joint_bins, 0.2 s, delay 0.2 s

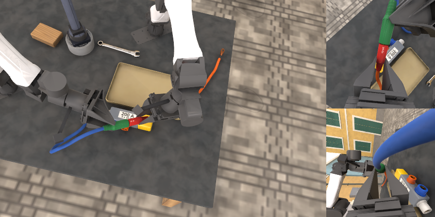R joints 37 2 155 -59 83 -112, 413 -55 149, 71 69 -14, 16 -35 -92, 23. L joints 21 33 71 73 61 104, 427 34 124, -13 -47 -87, -99 14 7, 21. Camera 680 -115 867, -31 28 -91, 49 86 10

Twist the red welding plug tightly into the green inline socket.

134 117 117 162 140 143 46 128 109 159 94 130 133 36
